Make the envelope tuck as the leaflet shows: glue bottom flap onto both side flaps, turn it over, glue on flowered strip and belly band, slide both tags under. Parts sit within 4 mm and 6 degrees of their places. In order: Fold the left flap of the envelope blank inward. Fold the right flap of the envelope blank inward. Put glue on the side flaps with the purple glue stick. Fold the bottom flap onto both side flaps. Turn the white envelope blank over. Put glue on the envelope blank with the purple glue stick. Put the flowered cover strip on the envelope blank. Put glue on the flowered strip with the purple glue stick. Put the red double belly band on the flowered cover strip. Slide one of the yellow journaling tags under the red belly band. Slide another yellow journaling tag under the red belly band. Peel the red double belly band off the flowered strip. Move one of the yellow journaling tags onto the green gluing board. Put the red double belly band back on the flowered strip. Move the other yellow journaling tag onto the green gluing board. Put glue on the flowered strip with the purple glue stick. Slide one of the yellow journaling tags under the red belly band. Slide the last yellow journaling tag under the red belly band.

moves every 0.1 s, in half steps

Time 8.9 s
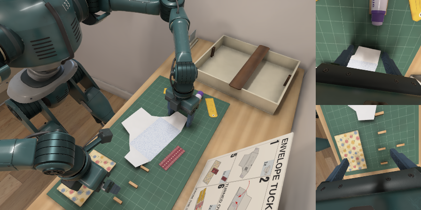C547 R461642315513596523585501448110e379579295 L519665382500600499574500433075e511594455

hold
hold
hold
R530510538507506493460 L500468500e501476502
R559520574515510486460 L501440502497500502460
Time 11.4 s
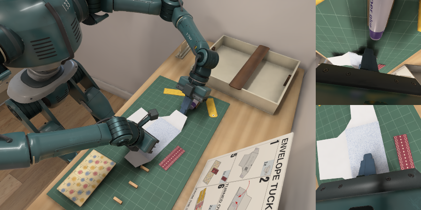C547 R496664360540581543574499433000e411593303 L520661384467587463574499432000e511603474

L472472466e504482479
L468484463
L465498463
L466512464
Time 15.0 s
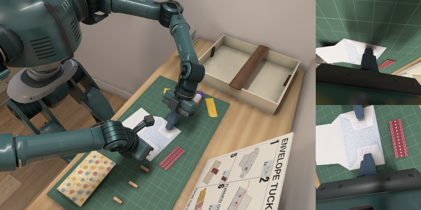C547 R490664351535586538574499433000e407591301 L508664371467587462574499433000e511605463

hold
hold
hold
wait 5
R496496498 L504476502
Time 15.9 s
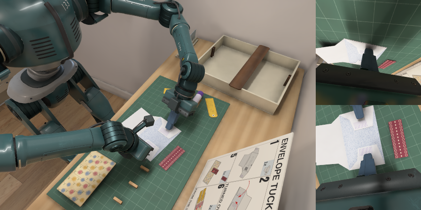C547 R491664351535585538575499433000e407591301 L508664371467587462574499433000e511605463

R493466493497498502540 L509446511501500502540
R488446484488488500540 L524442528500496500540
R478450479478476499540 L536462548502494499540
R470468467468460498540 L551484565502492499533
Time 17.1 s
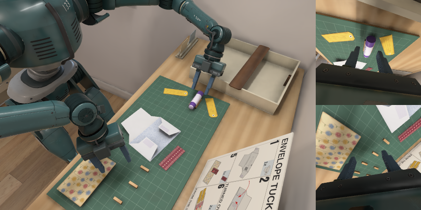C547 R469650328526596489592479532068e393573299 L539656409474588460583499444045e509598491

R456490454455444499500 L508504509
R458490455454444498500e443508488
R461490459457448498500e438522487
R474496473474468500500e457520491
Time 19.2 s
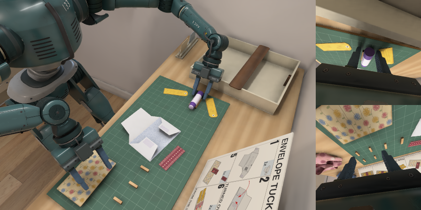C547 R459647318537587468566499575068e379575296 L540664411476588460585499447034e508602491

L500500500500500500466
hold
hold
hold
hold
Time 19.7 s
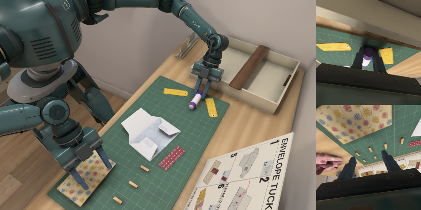C547 R459647318537587468566499575068e379575296 L540664411476588460585499447024e508602491

L496474493501502497500
L490448483503508489500
L481444462508522471500
L475456445513536457500
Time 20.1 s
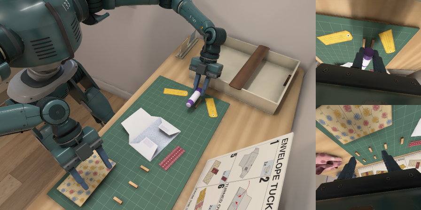C547 R459647318537587467566499575068e379575296 L538656407482592464580492440024e509597490

L468464433515544448500
L463466429514546447500e514462447
L458468427514544447500e511458437
L451466424513544445500
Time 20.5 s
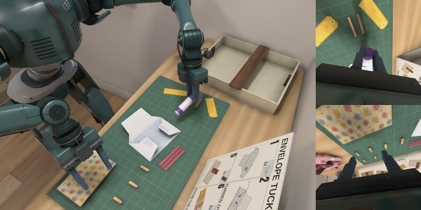C547 R459647318537587467566500575068e379575296 L529647389515596477543473414024e512589478

L446468423515546444500
L440470424515546444500
L434472423515546444500
L430474423513544445500
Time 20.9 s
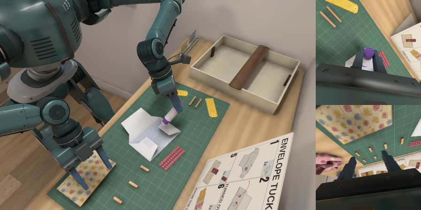C547 R459647318537587467567500575068e379575296 L515641372547585476499474404024e511582459

L423478425513544445500
L418480428515546444500
L416484432515544444500
L417490438514542449500
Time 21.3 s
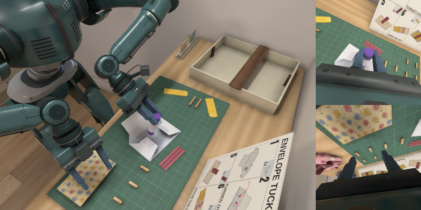C547 R459647318537587467567500575068e379575296 L497637357569563464459494409024e503576435

L447494460509526469500
L483498487
L500500500500502500500
L501502502
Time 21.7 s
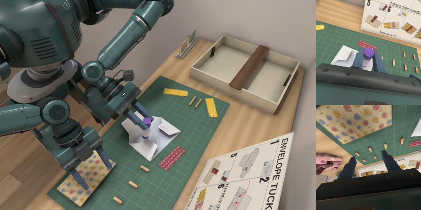C547 R459647318537587467566500575068e379575296 L492637354571557460451500413024e498575427

hold
L500502500
L500516500
L500532500
L499534498
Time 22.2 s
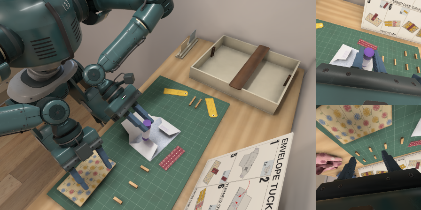C547 R459647318537587468566499575068e379575296 L492640353571558460451500413024e498577426

L500530500
L500522500
L502516499
L509508492
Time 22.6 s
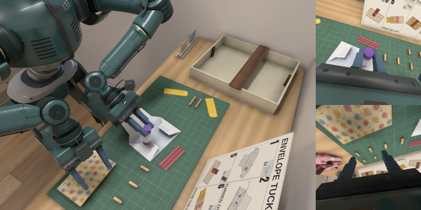C547 R459647318537587468566499575068e379575296 L492645353571558460452500413024e498580425

L516502483
L521500480500502500500
L522500482
L520500497500498500500
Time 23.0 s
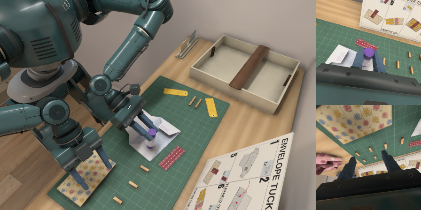C547 R459647317537587468566499575068e379575296 L496646350571558460451500413024e498580425

L513500511500496500500
L500498519
L486498520500498500500
L479500520
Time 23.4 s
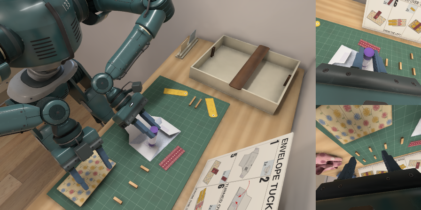C547 R459647318537587468566499575068e379575296 L497646353572558461453500412024e499580427

L478496518500498500500
L487474513
L501456509500498500500
L522464524500492500500
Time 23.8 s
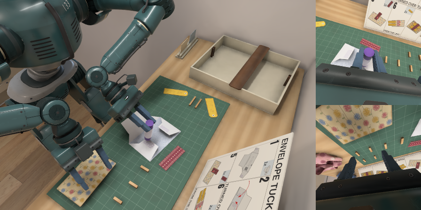C547 R459647318537587468566499575068e379575296 L494641356572558462454500411024e499577428

L539482544500484500500
L552494557500480500500
L554500561500480500500
L540512546502484499500
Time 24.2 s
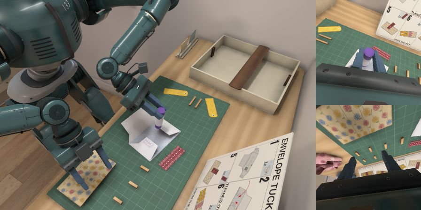C547 R459647318537587468566499575068e379575296 L504638367577558472466499406024e503574437

L522524524
L508534509500496500500
L504536502
L509522492
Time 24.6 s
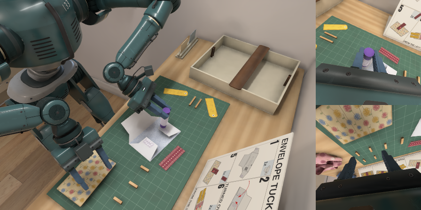C547 R459647318537587468566499575068e379575296 L507644371578558475470500405024e504578437

L517506482500502500500
L521500480
L519500481500502500500
L505500481500504500500
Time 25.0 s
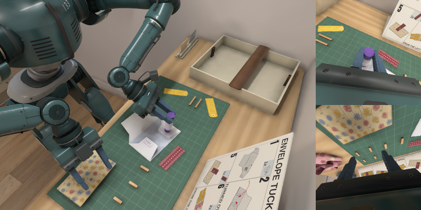C547 R459647318537587468566499575068e379575296 L512646367578558475469500405024e504579437

L491500485500506500500
L483498499
L480500513500500500500
L478500518
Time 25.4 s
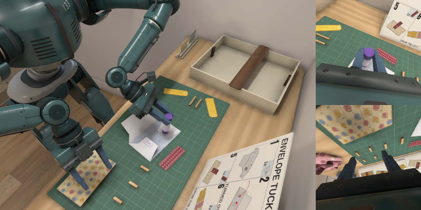C547 R459647318537587468566499575068e379575296 L508646366577558473467500406024e504579436

L479496520500498500500
L491472515
L507450512498496504500
L526454519494486518500
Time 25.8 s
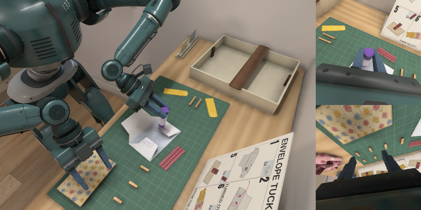C547 R459647317537587468566499575068e379575296 L507640369577558474468499405024e504575438

L543474532489476532500
L560494545482466544500
L568512554480458552500
L567522560479456557500
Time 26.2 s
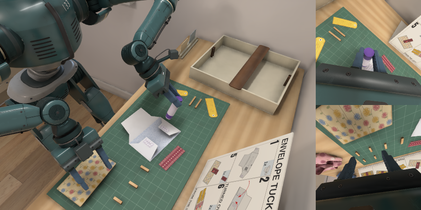C547 R459647318537587468566499575068e379575296 L519638379560578483495482402024e510576457

L561526561479458557500
L554528561478458556500
L548532560480456555500
L543534558480456555500
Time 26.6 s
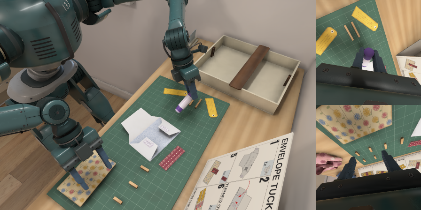C547 R459647318537587468566499575068e379575296 L531644392527595483537474411024e512584476

L537536557480458555500
L532536556480458555500
L526536554480456555500
L520536551478456556500
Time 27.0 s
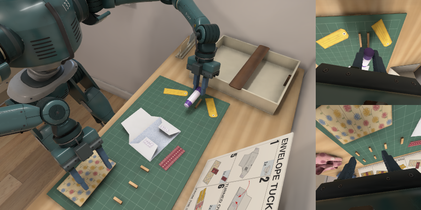C547 R459647318537587468566499575068e379575296 L538652404494596472573485433024e510592488

L514534545480460552500
L507532526487476532500
L501530509
L498530501
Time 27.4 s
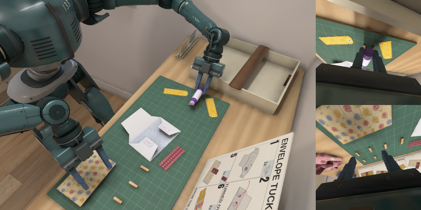C547 R459647318537587468566499575068e379575296 L540658411477588459586499449024e508599492

L500528500502500499500
L500520500
L500512500500500500522
L499506498
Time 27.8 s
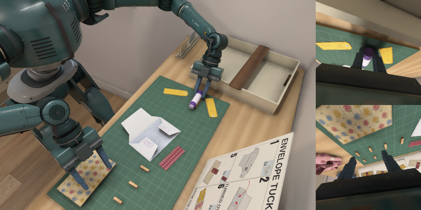C547 R459647318537587468566499575068e379575296 L540664411477588459586499449026e508601492

hold
hold
hold
hold
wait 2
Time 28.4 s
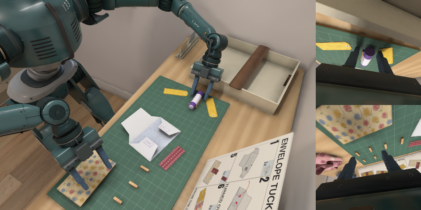C547 R459647318537587468566499575068e379575296 L540664411477588459586499449046e508601492

R509504546 L498470497
R518508595 L491444489498502501460e504472500
R521510614499500498500 L477450470498504504460
R521512611 L462472450494508506460
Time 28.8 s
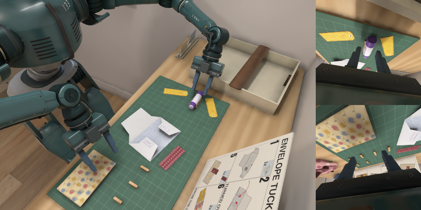C547 R462649334537587467567500575068e395574299 L538656408476588459585499448034e509597491

R521512611e615496547 L448486431491512508466
R520510610 L441494423489514509500
R521510611 L438496421488514507500
R520512612 L439498420488514507500
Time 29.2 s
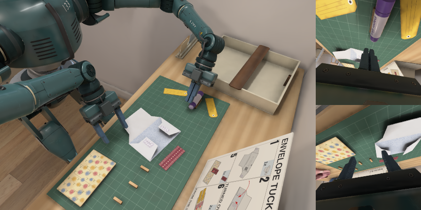C547 R467651358537587467567500574068e421575312 L525653391466583455580500439000e511599483

R520512610 L440500422489512509500
R521512607 L443502422489512509500
R518520595 L452510433491508505500e501512452
R513524572 L462520450495504503500
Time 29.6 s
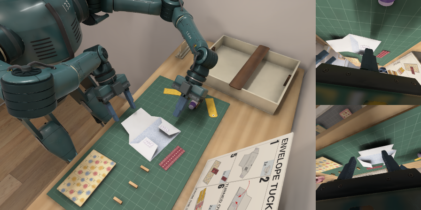C547 R470654379537587467567500574068e439579330 L514654377458578453574500433000e511603471

R508516540 L480516475
R503506512 L493506493
hold
hold
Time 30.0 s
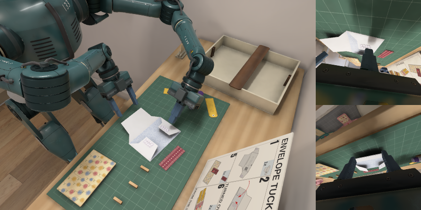C547 R472657386537587467567499574068e442582335 L510656372457577452574499433000e511604469

hold
hold
R498526497 L502516499
R497548495 L502532499
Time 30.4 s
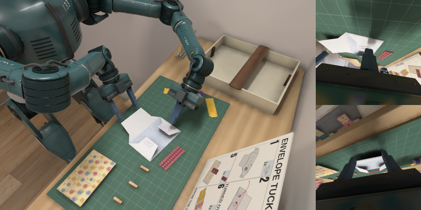C547 R471661386537587467567500575068e442583335 L511659372457577452574499433000e511604469

R504536491 L500540500
R515508486 L499536498
R521482480 L499522498
R524462478
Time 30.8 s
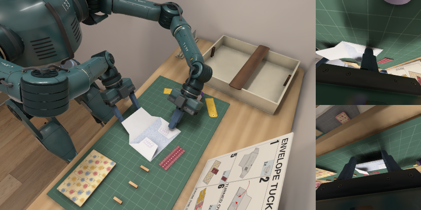C547 R475661383537587467567499575068e441584333 L511664371457576452574499433000e510608467

R530458472
R533464470
R536472466 L499506503
R539480464
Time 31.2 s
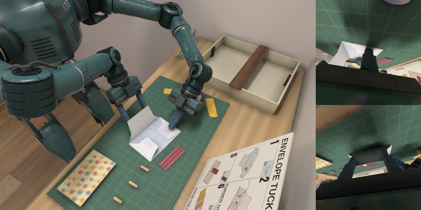C547 R482653376537587468567499575068e437579328 L511664371457576452574499433000e510608468

R543490462
R543500462 L499506503502500499500
R541512463
R537520465
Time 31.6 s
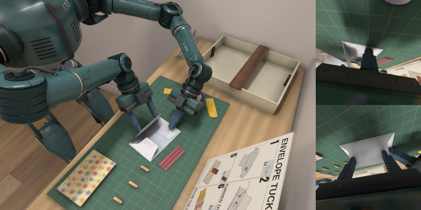C547 R491654368537587468567499575068e435579325 L511664371457577452574499433000e510608468

R534530467
R530538472
R522538479
R516534488
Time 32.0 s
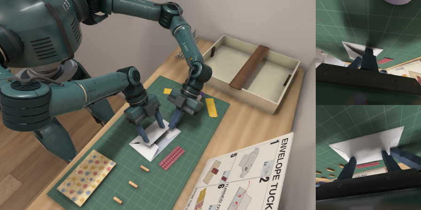C547 R497662362537587468567499574068e435583324 L511664371457577452574499433000e510608468

R511532491
R506528494
R503520498
hold
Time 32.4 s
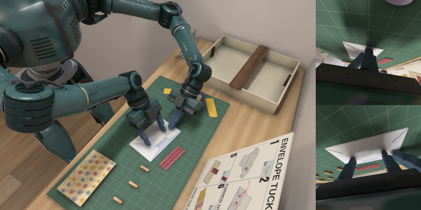C547 R498664362538586467567499574068e436586325 L511664372458577452574498433000e510608468

hold
L500506500
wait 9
R499492491506500501500
R495468484514504503540
